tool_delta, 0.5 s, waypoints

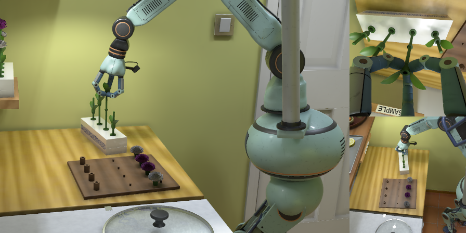R -216 480 1775, -23 97 2, 2 2 -100, 6, tips 0 -14 130, 8 5 128, -8 5 131. Base. Camera 661, 2 29 96, 100 -6 0

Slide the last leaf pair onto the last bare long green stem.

R500500501500500500510t500494501i505503500m495503501 B500500500
